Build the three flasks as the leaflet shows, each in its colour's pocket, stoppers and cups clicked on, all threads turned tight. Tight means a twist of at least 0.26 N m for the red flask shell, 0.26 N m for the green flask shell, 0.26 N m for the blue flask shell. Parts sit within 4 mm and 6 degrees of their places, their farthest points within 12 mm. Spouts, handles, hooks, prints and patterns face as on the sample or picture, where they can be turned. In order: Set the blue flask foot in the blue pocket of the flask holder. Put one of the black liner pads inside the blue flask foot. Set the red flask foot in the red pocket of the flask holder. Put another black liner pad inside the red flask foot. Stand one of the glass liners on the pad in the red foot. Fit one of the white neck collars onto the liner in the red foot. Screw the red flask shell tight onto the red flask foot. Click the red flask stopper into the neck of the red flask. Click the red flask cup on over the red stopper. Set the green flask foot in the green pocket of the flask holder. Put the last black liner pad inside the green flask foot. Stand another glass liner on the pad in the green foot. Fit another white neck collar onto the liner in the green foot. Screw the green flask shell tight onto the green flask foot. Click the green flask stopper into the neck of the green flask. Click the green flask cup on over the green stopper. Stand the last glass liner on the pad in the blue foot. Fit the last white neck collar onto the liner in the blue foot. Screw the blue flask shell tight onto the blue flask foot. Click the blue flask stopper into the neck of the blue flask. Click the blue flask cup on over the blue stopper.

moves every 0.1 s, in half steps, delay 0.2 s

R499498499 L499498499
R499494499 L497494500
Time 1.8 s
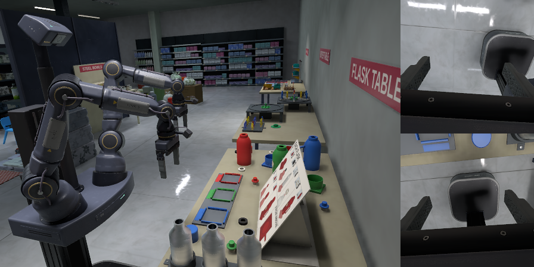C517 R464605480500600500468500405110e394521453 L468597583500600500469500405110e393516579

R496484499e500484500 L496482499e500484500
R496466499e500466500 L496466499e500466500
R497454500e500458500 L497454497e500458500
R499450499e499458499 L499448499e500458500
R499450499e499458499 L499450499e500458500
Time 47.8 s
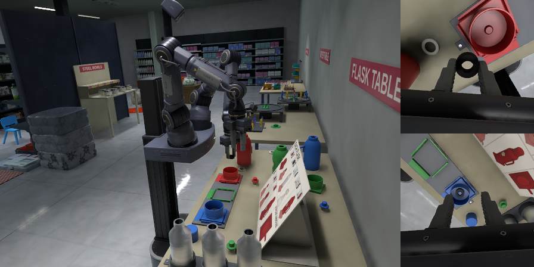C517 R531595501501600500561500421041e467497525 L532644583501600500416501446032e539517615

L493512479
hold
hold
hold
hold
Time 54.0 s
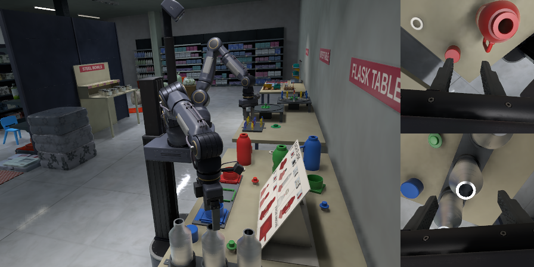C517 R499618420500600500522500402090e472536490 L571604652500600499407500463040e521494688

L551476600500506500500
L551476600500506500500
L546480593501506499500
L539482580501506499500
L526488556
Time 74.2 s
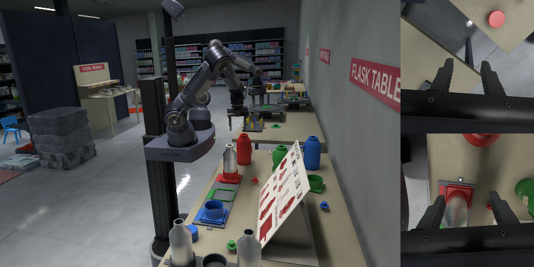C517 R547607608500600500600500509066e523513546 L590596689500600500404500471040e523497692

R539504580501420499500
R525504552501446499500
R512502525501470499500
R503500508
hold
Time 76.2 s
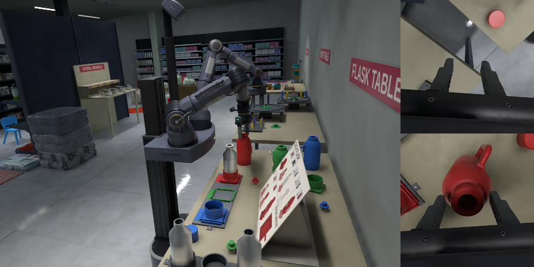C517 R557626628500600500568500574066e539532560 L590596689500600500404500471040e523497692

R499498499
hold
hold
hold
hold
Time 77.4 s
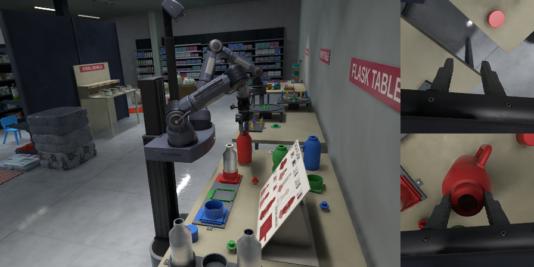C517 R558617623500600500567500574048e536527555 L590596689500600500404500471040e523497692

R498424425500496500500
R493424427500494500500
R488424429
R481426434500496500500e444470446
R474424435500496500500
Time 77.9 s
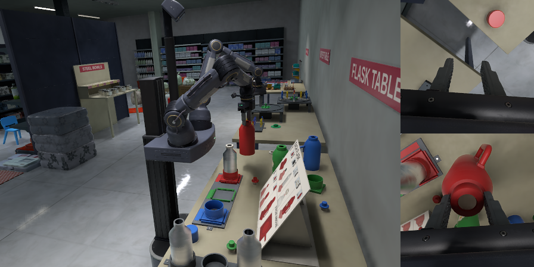C517 R558597603500600500564500577048e522516537 L590596689500600500404500471040e523497692

R468424438500496500500
R460424441500494500500
R454428444
R447442446499496501500
R436456446499494501500
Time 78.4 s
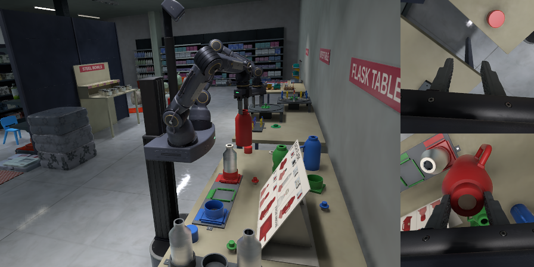C517 R549576587501600501561499580048e501506525 L590596689500600500404500471040e523496693

R427474449500494500500
R426490453500496500500
R444498468e419480508
R469500486499498501500
R487500496
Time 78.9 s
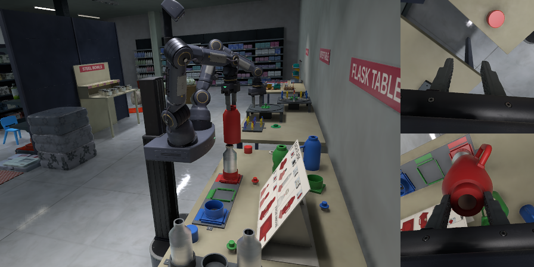C517 R531570575500600500557500582048e473498524 L590595689500600500404500471040e523496692

R496498499
hold
hold
R497518500
R500540500
R499560499
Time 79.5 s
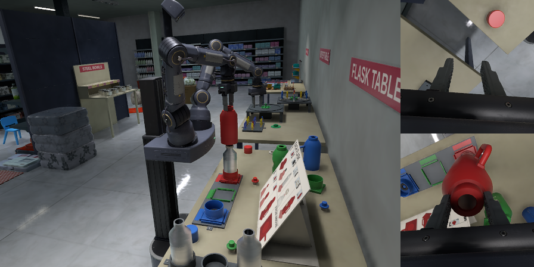C517 R530571574500600500557500582048e472498524 L590595689500600500404500471040e523496693

R499570499
R497578500
R497584500
R497586500
R497580500
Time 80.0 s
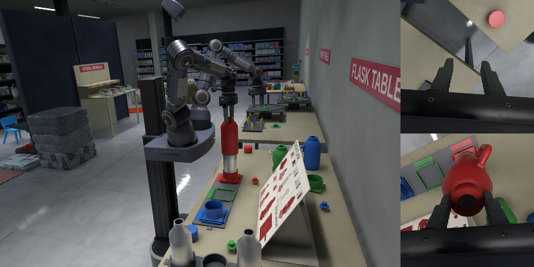C517 R530590574500600500557500582048e484503519 L590595689500600500404500471040e523496692

R497564500
R497548500
R497526500
hold
hold
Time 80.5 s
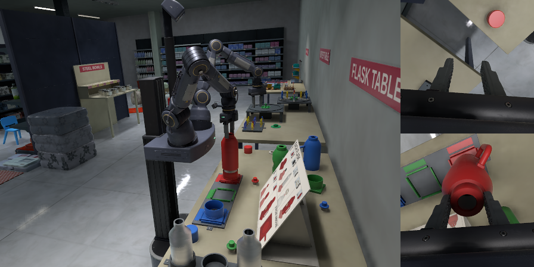C517 R530608574500600500557500582048e495509518 L590595689500600500404500471040e523496692

hold
R499500499
R499506499
R497510500
R497510500
R497508500
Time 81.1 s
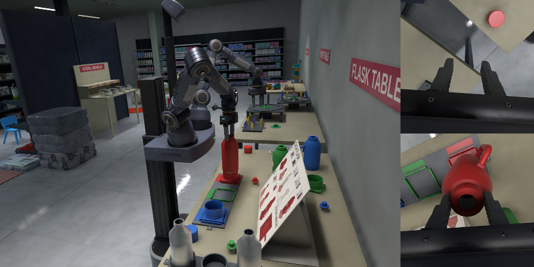C517 R530610574500600500557500582048e496509518 L590595689500600500404500471040e523496692

R499508499
R499510499
R497510500
R497510500
R497508500
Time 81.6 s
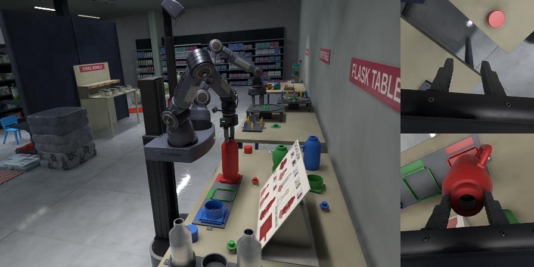C517 R530613574500600500557500582048e498511517 L590595689500600500404500471040e523496692

R497510500
R497510500
R499510499e510512493
R499510499
R497510500
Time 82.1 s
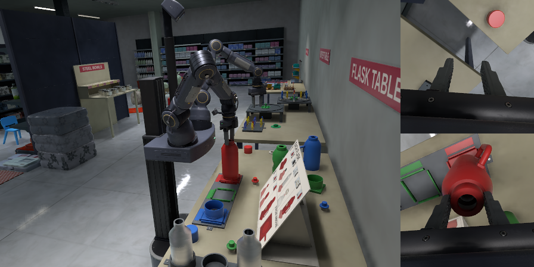C517 R530616574500600500557500582048e501513517 L590595689500600500404500471040e523496692

R497508500
R497508500
hold
R499498499
hold
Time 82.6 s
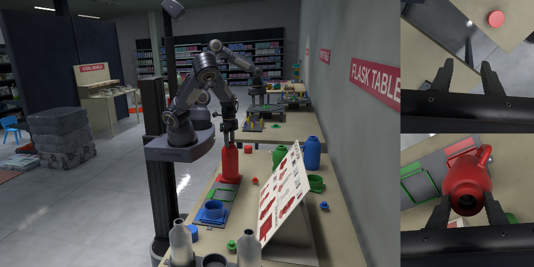C517 R530618574500600500557500582048e503514517 L590595689500600500404500471040e523496692

hold
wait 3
R497500500
R497502500
hold
hold
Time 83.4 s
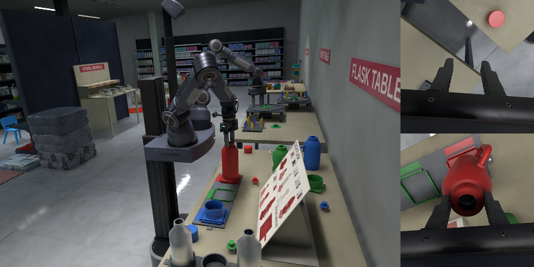C517 R530618574500600500557500582048e503514517 L590595689500600500404500471040e523496692

R497502500501518499500
R497502500501542499500
R497502500501572499500
R497500500501598499500
R497500500501610499500
R499500501500612500500e496480524
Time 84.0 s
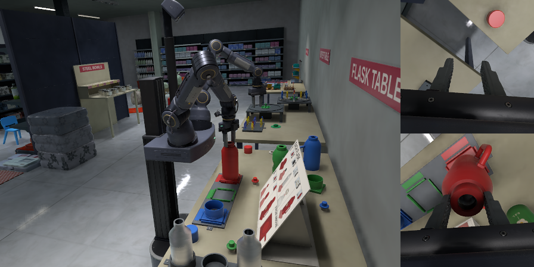C517 R530618574500600500584500555048e501510520 L590596689500600500404500471040e523497692

R499500501500610500500
R497500500500608497500
R497500500499612499500
R497500500500610500500e499486524
R499500499500608500500
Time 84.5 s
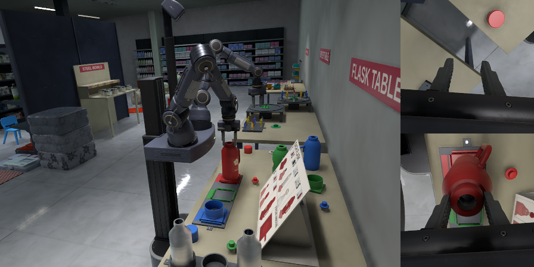C517 R530618574500600500589500455048e500504528 L590595689500600500404500471040e523497692

R499500499500608500500
R497500500500612500500
R497500500499610501500
R497500500499608501500e499490524
R497500500499608501500
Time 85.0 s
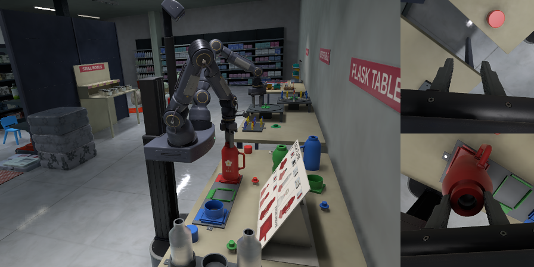C517 R530619574500600500507500400048e498500535 L590595689500600500404500471040e523496692

R497500500500610500500
R497500500500610500500
R497500500500608503500
R497500500500608503500
R497500500501608501500e497492523
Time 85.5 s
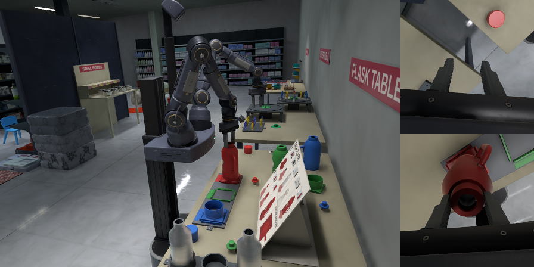C517 R530619574500600500417500444048e497496543 L590595689500600500404500471040e523497692

R497500500501612501500
R497500500501610501500
R496500501501602501500
R496500501501582501500e498492534
R497500500501556501500e498492537
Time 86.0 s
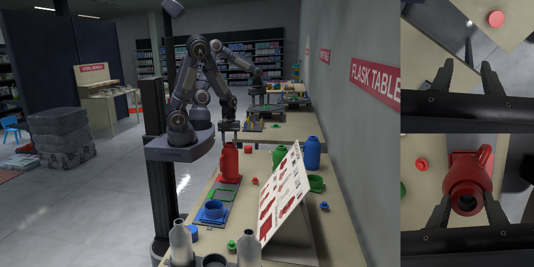C517 R530619574500600500409500541048e496494551 L590595689500600500404500471040e523497692

R497500500501528501500
hold
hold
R497500500501500501513
hold
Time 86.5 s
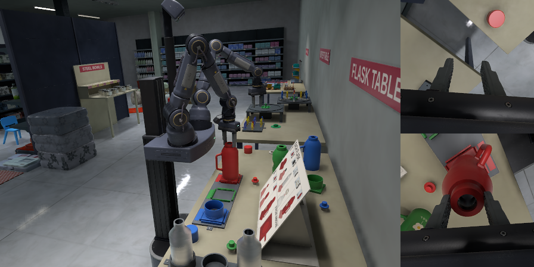C517 R530619574500600500429500570048e495492556 L590596689500600500404500471040e523496693

hold
hold
hold
hold
R497500500500494500500
R497500500500470500500e499500501
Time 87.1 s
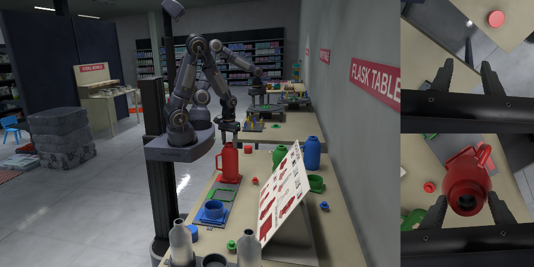C517 R530619574500600500429500570061e495493556 L590596689500600500404500471040e523496693

R497498500500442500500
R499496499501416499500
R497498497501400499500
R497498497500392500500
R497498500500390500500
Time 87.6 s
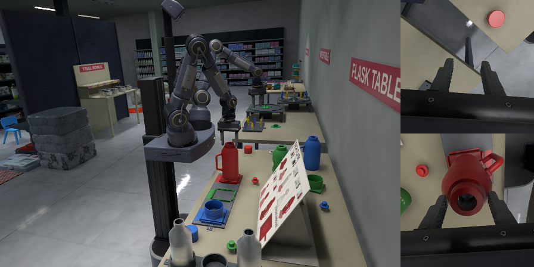C517 R530619574500600500402500518061e495493552 L590595689500600500404500471040e523497692

R497498500500390500500
R499498499500392500500
R499498499500390500500
R499500499500388500500
R497500500500390500500
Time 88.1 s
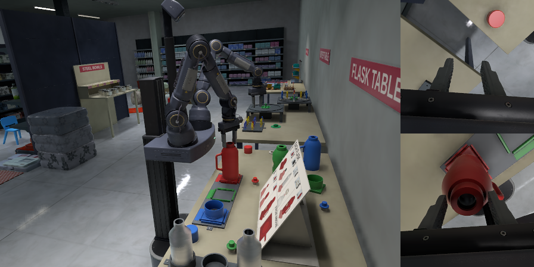C517 R530619574500600500434500425061e496496544 L590595689500600500404500471040e523497692

R497500500500392500500
R497498500500390500500
R499498499500392500500e508514469
R499500499500390500500
R499500499500390500500
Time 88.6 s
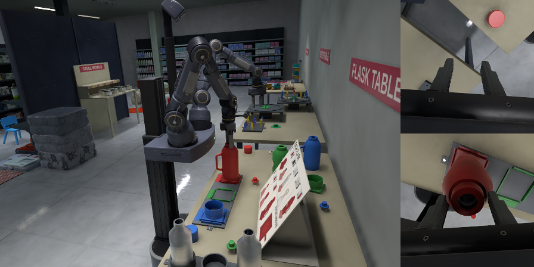C517 R530618574500600499531500405061e498499537 L590595689500600500404500471040e523497692

R497500500500392500500
R497500500500388500500
R497500500500390500500
R497498500501390499500
R499498499501392499500e504522467
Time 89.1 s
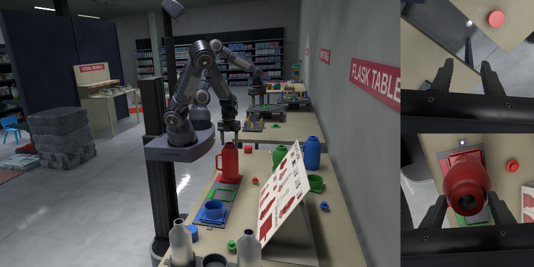C517 R530619574500600499598500479061e500503530 L590596689500600500404500471040e523496692

R499500499500392500500
R499500499500392500500
R497498500500390500500
R497498500500392500500
R497500500501390499500
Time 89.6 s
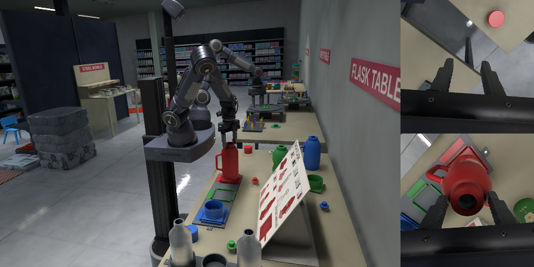C517 R530619574500600500568500573061e501509522 L590595689500600500404500471040e523496692

R497500500501392499500e507528473
R497500500500394500500
R499500499500408500500
R499500499500426500500
R497498500500458500500
